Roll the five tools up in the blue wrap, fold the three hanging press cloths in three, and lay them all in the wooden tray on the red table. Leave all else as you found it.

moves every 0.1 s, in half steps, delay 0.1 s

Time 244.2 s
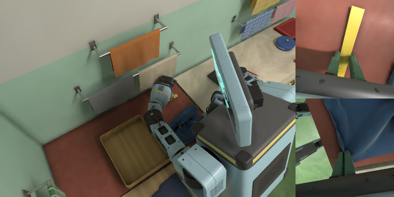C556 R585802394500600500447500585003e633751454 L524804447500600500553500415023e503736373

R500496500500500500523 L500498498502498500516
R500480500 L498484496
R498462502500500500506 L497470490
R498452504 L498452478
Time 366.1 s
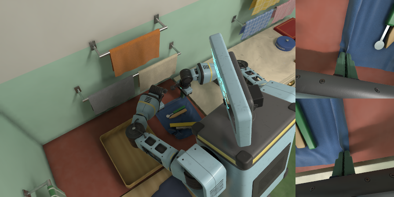C556 R553803456500600500446500584002e629740459 L508803427500600499553499415002e482737355

hold
hold
hold
hold
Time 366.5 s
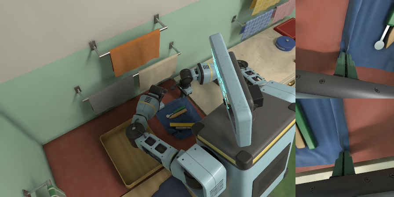C556 R553803456500600500446500584002e629740459 L508803427500600499553499415002e482737355

hold
hold
hold
hold
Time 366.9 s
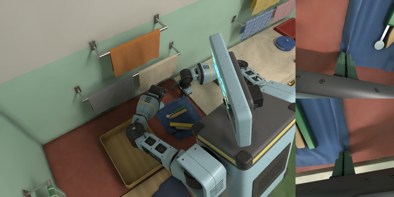C556 R553803456500600500446500584002e629740459 L508803427500600499553499415002e482737355

hold
hold
hold
hold
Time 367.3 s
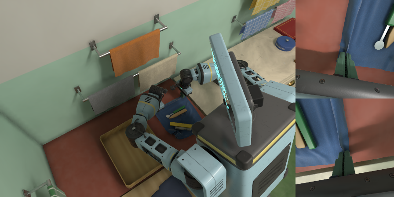C556 R553803456500600500446500584002e629740459 L508803427500600499553499415002e482737355

hold
hold
hold
hold
